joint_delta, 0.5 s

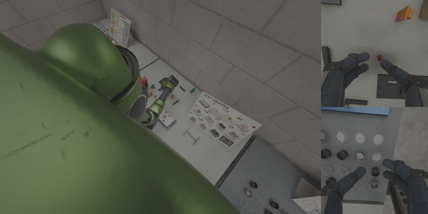R joints 78 18 89 41 -102 103, 250 -690 184, 0 0 -100, -99 -17 0, 30, tips 0 -24 146, 12 23 146, -12 23 146. L joints 21 8 84 -37 -77 -110, 482 444 66, -1 -1 -100, 4 100 -1, 20, tips 0 20 145, 12 -18 147, -12 -18 147. Torso joints 766. Base. Camera 73 45 930, 29 33 -90, 75 -66 0

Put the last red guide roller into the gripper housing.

R500500500500500500501t500500500i500501500m500501500 L511535398486566533501t500500500i500500500m500500500 B500500500
